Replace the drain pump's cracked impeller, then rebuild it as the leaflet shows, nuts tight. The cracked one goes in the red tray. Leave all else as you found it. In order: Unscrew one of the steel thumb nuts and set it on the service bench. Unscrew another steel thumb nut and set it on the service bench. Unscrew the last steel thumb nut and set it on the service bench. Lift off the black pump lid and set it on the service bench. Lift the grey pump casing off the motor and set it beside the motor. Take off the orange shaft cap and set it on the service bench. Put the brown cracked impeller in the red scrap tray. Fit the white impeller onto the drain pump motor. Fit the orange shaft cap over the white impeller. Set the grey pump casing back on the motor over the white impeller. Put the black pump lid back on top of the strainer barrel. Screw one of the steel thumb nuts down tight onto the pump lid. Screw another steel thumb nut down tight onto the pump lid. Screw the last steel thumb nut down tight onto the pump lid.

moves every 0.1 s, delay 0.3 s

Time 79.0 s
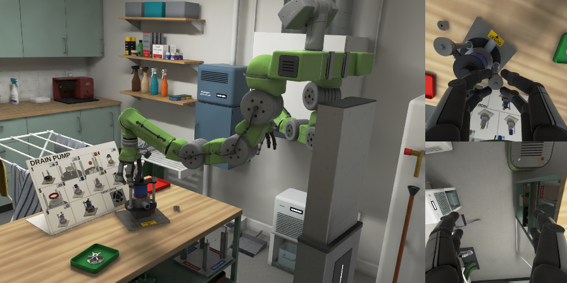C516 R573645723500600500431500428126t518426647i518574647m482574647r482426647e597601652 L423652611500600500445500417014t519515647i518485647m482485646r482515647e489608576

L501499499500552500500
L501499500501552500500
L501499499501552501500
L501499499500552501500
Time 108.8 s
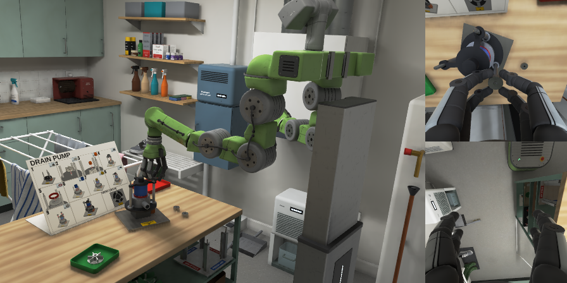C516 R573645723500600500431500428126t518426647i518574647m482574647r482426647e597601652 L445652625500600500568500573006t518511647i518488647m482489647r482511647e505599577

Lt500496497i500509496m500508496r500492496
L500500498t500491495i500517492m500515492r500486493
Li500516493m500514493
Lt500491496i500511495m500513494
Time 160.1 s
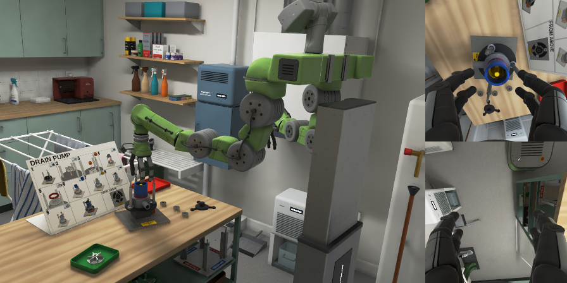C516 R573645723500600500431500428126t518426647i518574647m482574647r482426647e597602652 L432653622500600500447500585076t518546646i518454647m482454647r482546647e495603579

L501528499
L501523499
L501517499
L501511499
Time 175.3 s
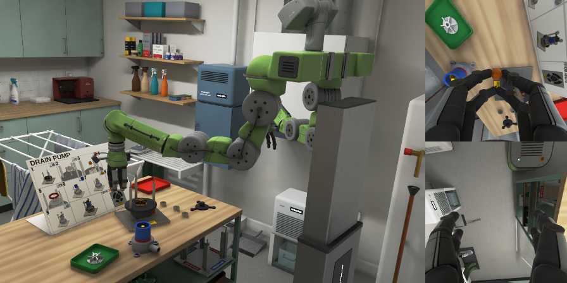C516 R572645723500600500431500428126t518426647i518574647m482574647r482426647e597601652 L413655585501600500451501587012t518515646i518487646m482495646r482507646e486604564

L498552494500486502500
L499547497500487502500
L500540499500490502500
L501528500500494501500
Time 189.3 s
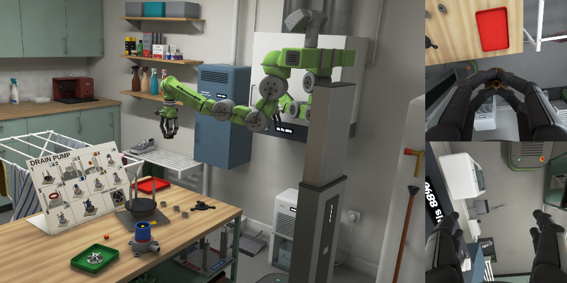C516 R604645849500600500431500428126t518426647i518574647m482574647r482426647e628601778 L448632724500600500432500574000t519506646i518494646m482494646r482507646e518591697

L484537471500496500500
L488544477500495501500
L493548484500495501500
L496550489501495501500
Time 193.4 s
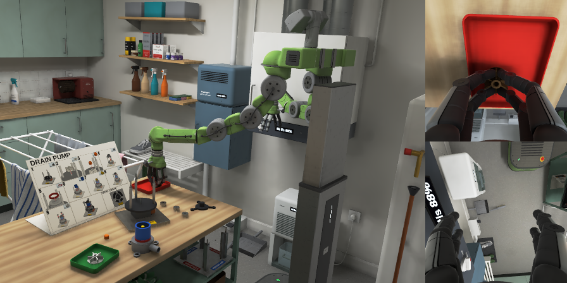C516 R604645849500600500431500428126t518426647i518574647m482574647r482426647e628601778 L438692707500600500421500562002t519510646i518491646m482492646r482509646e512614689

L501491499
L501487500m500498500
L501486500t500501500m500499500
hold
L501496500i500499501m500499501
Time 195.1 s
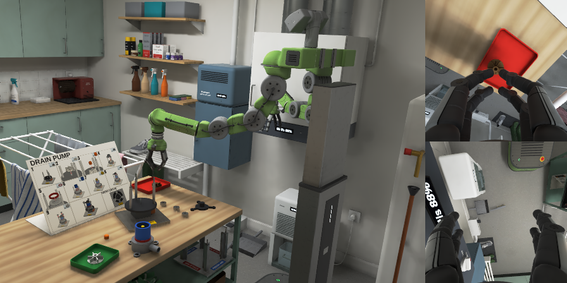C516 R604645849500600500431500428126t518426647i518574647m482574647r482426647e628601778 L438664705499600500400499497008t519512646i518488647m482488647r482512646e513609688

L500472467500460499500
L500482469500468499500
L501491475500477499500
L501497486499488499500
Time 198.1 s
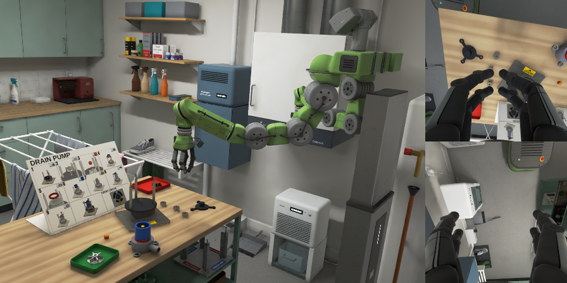C516 R636644796500600500434500425126t518426647i518574647m482574647r482426647e664601727 L477643626500600500447500415008t519512646i518488647m482488647r482512646e551603624

L498501505 B498503500
B502509499
B502517498
B501525498
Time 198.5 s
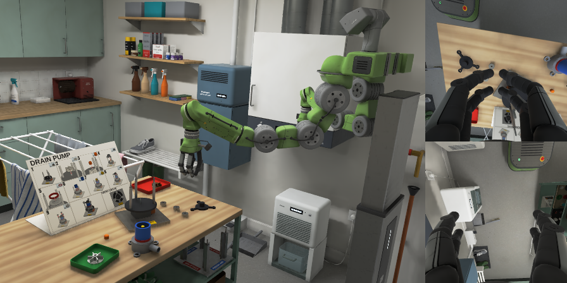C516 R639644790500600500434500425126t518426647i518574647m482574647r482426647e667601722 L482643620500600500447500415008t519512646i518488647m482488647r482512646e554603618

B501533498
B502540497
B503546496
B503550496
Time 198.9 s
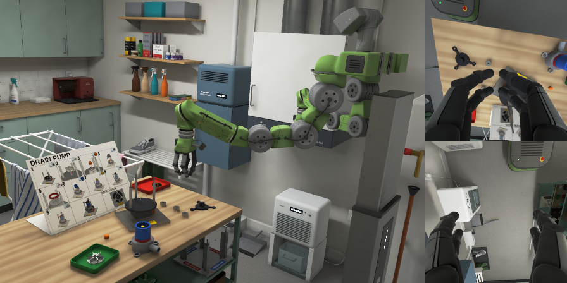C516 R633645785500600499434500425126t518426647i518574647m482574647r482426647e660601714 L474643615500600499447500415008t519512646i518488647m482488647r482512646e547603611

L498501502500500500500 B503554495
B504557495
B504559495
B504560495
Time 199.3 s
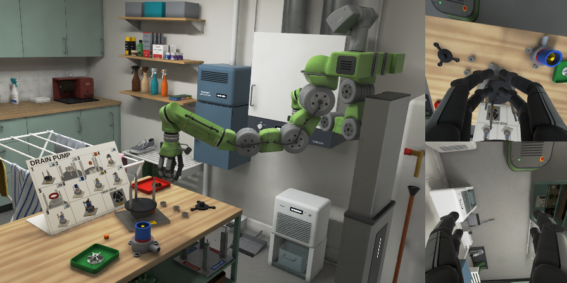C516 R619645769500600500433500426126t518426647i518574647m482574647r482426647e646601700 L458644602500600500446500416008t519512646i518488647m482488647r482512646e532604598

B504561495
B503560495
B503557496
B503554496
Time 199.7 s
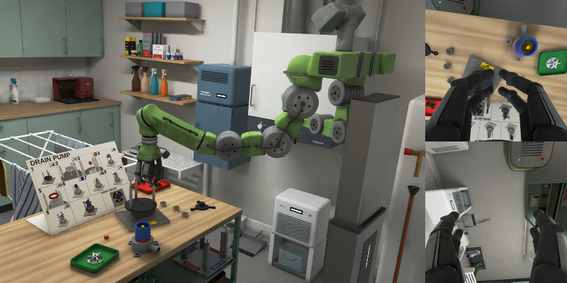C516 R601645749500600500432500427126t518426647i518574647m482574647r482426647e629601681 L437643584500600500444500417008t519512646i518488647m482488647r482512646e513604581

B503550496
B503545496
B503539497
B502532497
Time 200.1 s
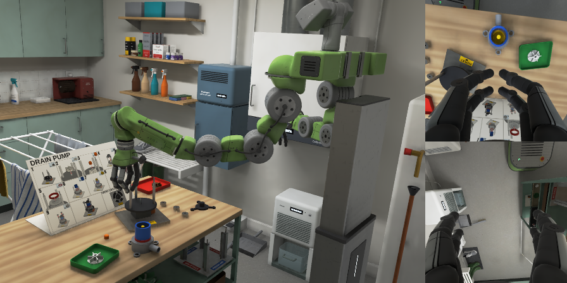C516 R586644733500600500431500428126t518426647i518574647m482574647r482426647e613601665 L420644570500600500443500418008t519512646i518488647m482488647r482512646e496604566

B501525498
B501518498
L504497501 B501510499
hold
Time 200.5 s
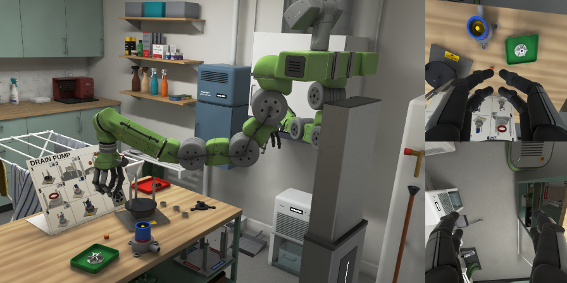C516 R578644725500600500430500428126t518426647i518574647m482574647r482426647e603601655 L411644564501600500443500418008t519512646i518488647m482488647r482512646e485604558

hold
hold
hold
hold
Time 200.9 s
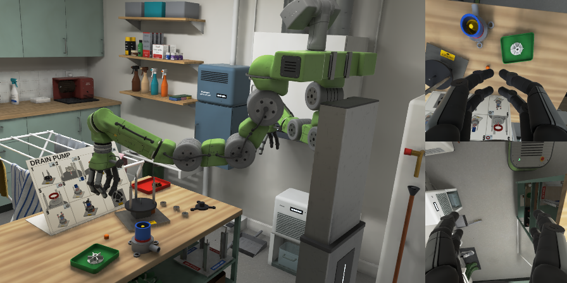C516 R577645724500600500430500428126t518426647i518574647m482574647r482426647e601601653 L409644563500600500443500418008t519512646i518488647m482488647r482512646e483604556

hold
hold
hold
hold
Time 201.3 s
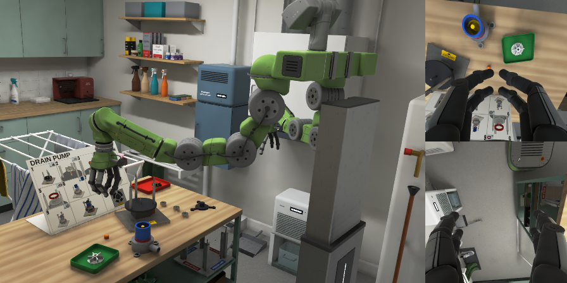C516 R577645724500600500430500428126t518426647i518574647m482574647r482426647e601601653 L409643563500600500443500418008t519512646i518488647m482488647r482512646e483604556

hold
L502498489500488500500e500497495
L501501476500475500500e501499490
L501511467500465500500
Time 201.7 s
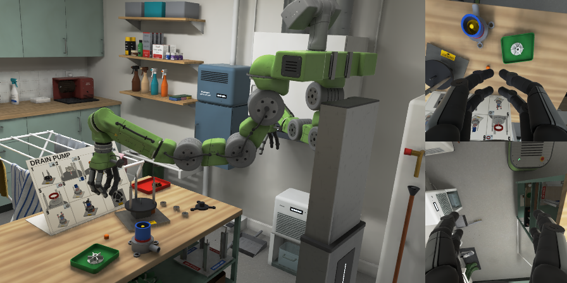C516 R577645724500600500430500428126t518426647i518574647m482574647r482426647e601601653 L409643562500600500444500417008t519512646i518488647m482488647r482512646e483604556

L501521465500458500500
L501530469500455500500
L501536476500455500500
L501540483499454500500
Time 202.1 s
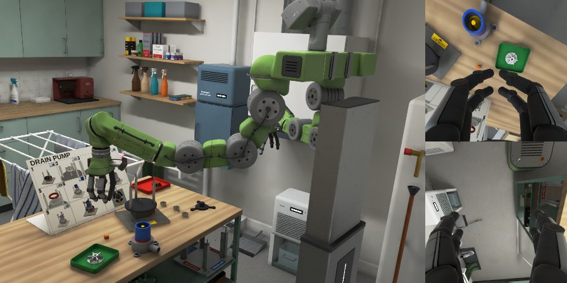C516 R577645724500600500430500428126t518426647i518574647m482574647r482426647e601601653 L409648550501600500488500401008t519512646i518488647m482488647r482512646e483607551

L501541489499454501500
L502541493500455501500
L502540495500458501500
L502532498499466501500
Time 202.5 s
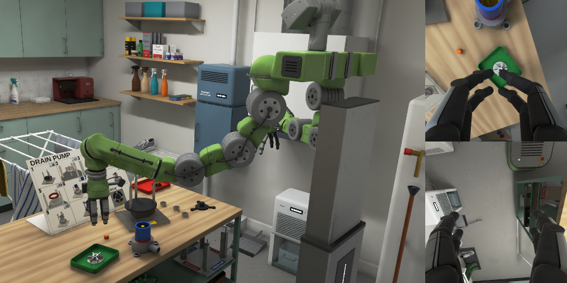C516 R577645724500600500430500428126t518426647i518574647m482574647r482426647e601601653 L409668542501600500560499420008t519512646i518488647m482488647r482512646e484616547

L502523500500475501500
L501512500500486501500
hold
hold
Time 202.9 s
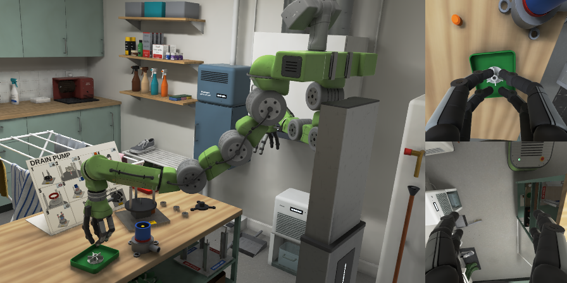C516 R577645724500600500430500428126t518426647i518574647m482574647r482426647e601601653 L409680541501600500588499453008t519512646i518488647m482488647r482512646e486620547

hold
hold
L497507496
L493515492
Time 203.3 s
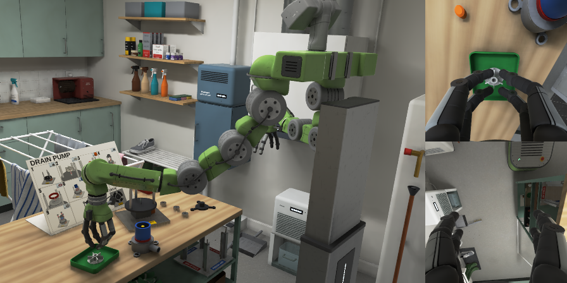C516 R577645724500600500430500428126t518426647i518574647m482574647r482426647e601601653 L409681541501600500590499457008t519512646i518488647m482488647r482512646e486620547

L494518492
L497517495500500501500
L499514498
L501510499
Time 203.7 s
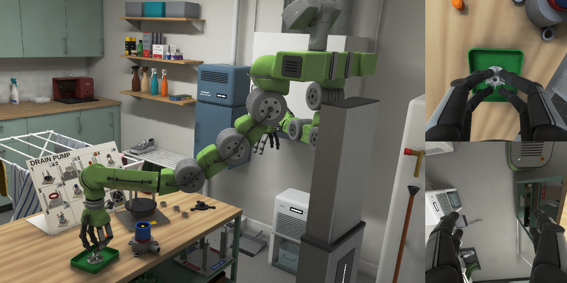C516 R577645724500600500430500428126t518426647i518574647m482574647r482426647e601601653 L406687538501600500590499456008t519512646i518488647m482488647r482512646e483618545

L502504500
L502501500
Lt500500501
Li500499500r500501501
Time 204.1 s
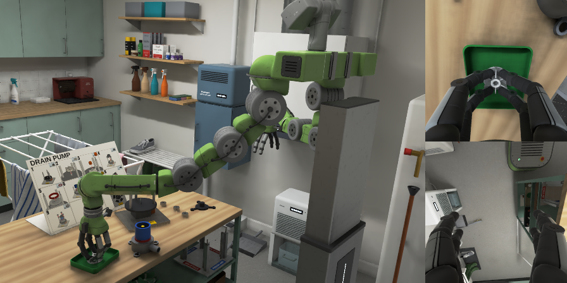C516 R577645724500600500430500428126t518426647i518574647m482574647r482426647e601601653 L406691538500600500590500457007t519512646i518489646m482488647r482512646e482618545

Lt500499501i500502500m500503500r500499501
Lt500495500i500504500m500505500r500496501
Lt500495500m500505500r500495500
Lt500494500i500505500m500505500r500495500
L502498500t500497498i500504498m500505498r500495498
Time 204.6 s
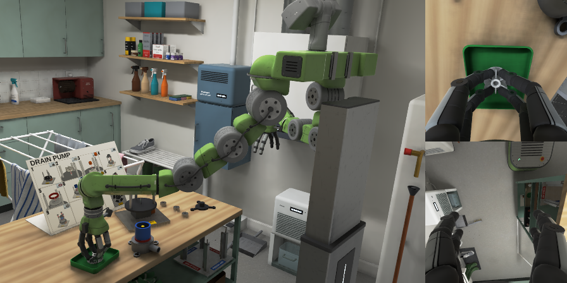C516 R577645724500600500430500428126t518426647i518574647m482574647r482426647e601601653 L406691538500600500590500456002t519509647i518491646m482491647r482510647e482618545

L502492500t500491495i500513493m500514493r500486493
L501483500t500485491i500522487m500522487r500478487
L501471500500502500500t500484491i500523487m500523486r500477486
L502462501500504500500i500522488m500522487
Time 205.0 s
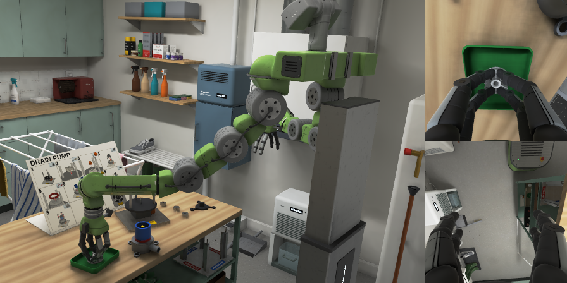C516 R577645724500600500430500428126t518426647i518574647m482574647r482426647e601601653 L406690538500600500590500456000t519507646i518493646m482493647r482507647e483618545

L503453505500505500500
L504449509500507499500r500478488
L505449516500508499500
L507452522500508499500
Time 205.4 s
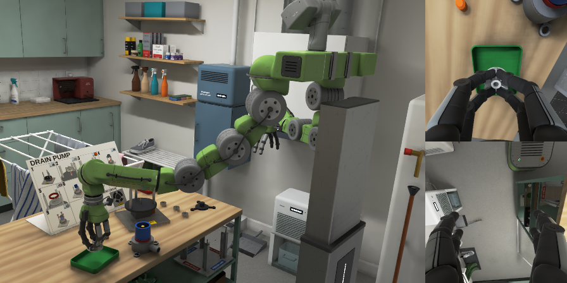C516 R577645724500600500430500428126t518426647i518574647m482574647r482426647e601601653 L406675539499600500588501452000t519506646i518493645m482494646r482507646e484618546

L509457530500508499500
L511463536500508499500
L513470542500508499500e505483519
L515476546500508499500e508480520
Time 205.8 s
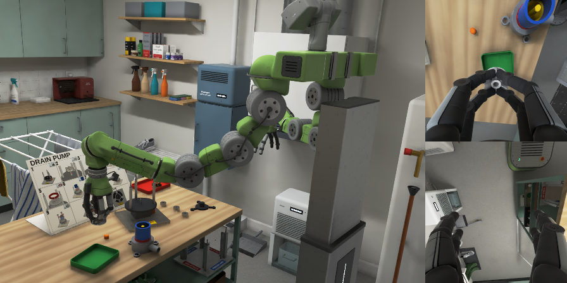C516 R577645724500600500430500428126t518426647i518574647m482574647r482426647e601601653 L410653550499600500581501441000t519506646i518493645m482494646r482507646e484614550

L516483549500508499500e510481521
L516489550500507499500e510483521
L515493550501507499500e509486521
L515496550501508500500e508490521
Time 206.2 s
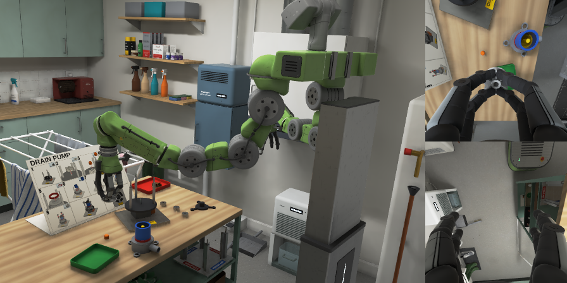C516 R577645724500600500430500428126t518426647i518574647m482574647r482426647e601601653 L415645567499600499574500433000t519506646i518493645m482494646r482507646e488607558

L515499550500508500500
L516500550500508500500
L516500550501508500500
L516500550501507500500
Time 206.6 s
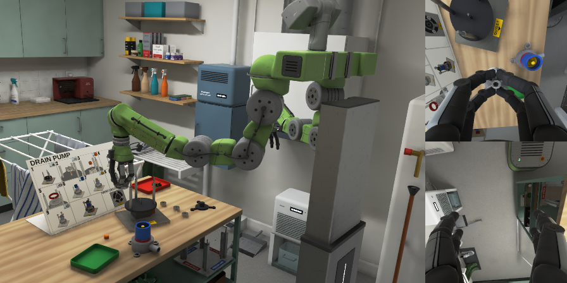C516 R577645724500600500430500428126t518426647i518574647m482574647r482426647e601601653 L422643592500600499565500424000t519506646i518493645m482494646r482507646e492603567

L515501549501507500500
L514501545501507500500
L512502536501506500500
L509503525501504500500
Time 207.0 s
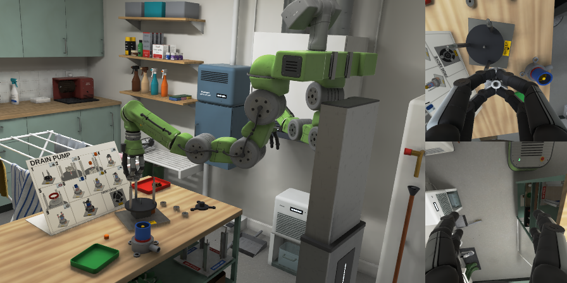C516 R577645724500600500430500428126t518426647i518574647m482574647r482426647e601601653 L428644611500600499557500418000t519506646i518493645m482494646r482507646e493604577

L505502512500502500500
hold
L501500498501500500500
hold
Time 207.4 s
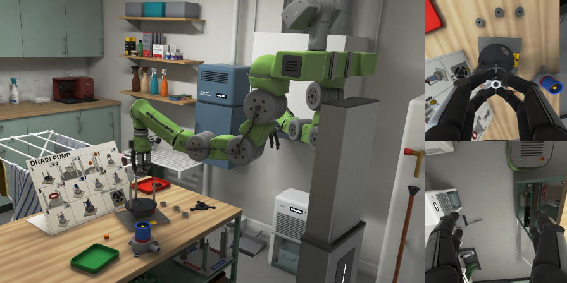C516 R577645724500600500430500428126t518426647i518574647m482574647r482426647e601601653 L431645623500600499552500415000t519506646i518493645m482494646r482507646e494604583

hold
hold
hold
hold
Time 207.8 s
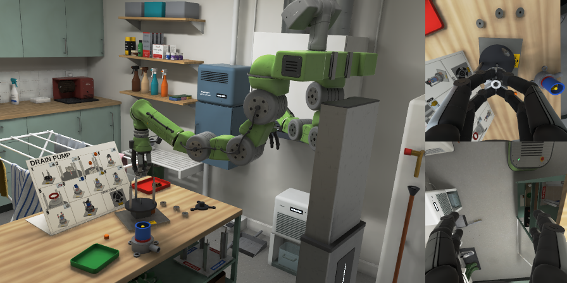C516 R577645724500600500430500428126t518426647i518574647m482574647r482426647e601601653 L431645623500600500552500415000t519506646i518493645m482494646r482507646e494604582

L500499499
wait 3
L500499497
L500502495
L501515495
L501528497
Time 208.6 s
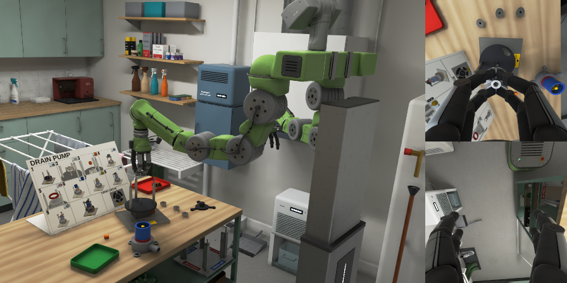C516 R577645724500600500430500428126t518426647i518574647m482574647r482426647e601601653 L431645623500600500552500415000t519506646i518493645m482494646r482507646e494604582

L501534499
L501534499
L501535499
L501533499
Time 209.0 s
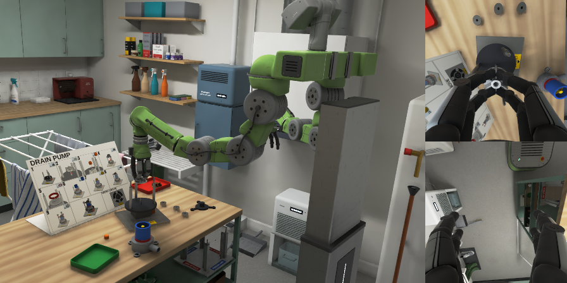C516 R577645724500600500430500428126t518426647i518574647m482574647r482426647e601601653 L431657622500600500552500415000t519506646i518493645m482494646r482507646e495610581

L501522499
L501511499
L501506499
L501506498
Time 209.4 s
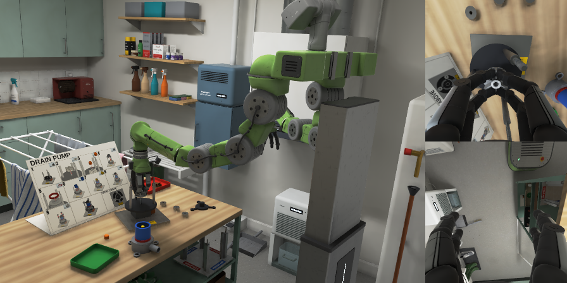C516 R577645724500600500430500428126t518426647i518574647m482574647r482426647e601601653 L431669622500600500552500415000t519506646i518493645m482494646r482507646e496616580

L501508499
L501511499
L501512499
L500511499
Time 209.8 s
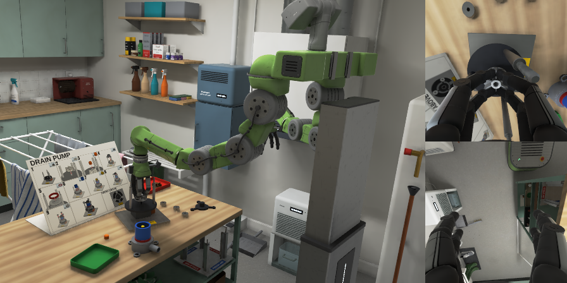C516 R577645724500600500430500428126t518426647i518574647m482574647r482426647e601601653 L431672622500600500552500415000t519506646i518493645m482494646r482507646e496617580

L501507499
hold
hold
hold
